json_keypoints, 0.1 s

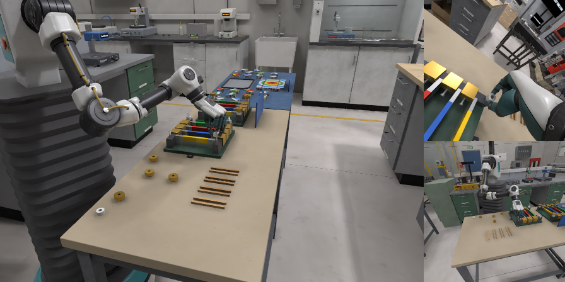R 384 -479 947, 1 -1 -100, 48 -88 1, 7, tips 16 32 124, 15 62 126, 7 45 62, -10 43 56, -22 42 51. Base. Camera -301 -1189 1381, 62 66 -43, 73 -69 -1
{"arm": {"points": [383.5, -477.5, 1066.6, 378.1, -467.1, 946.4, 390.9, -490.7, 946.8], "thumb": [15.7, 31.6, 124.1], "index": [15.3, 61.7, 125.7], "middle": [6.9, 45.0, 62.4], "ring": [-10.3, 42.7, 55.5], "little": [-21.9, 41.6, 51.0]}, "base": [0.0, 0.0, 0.000]}

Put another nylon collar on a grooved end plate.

{"arm": {"points": [382.4, -477.2, 1062.1, 378.8, -470.1, 942.0, 388.4, -487.6, 942.3], "thumb": [17.8, 46.2, 119.3], "index": [17.5, 47.8, 121.3], "middle": [6.8, 45.0, 62.3], "ring": [-10.4, 42.9, 55.1], "little": [-21.5, 41.6, 51.0]}, "base": [-0.3, 0.1, 0.000]}
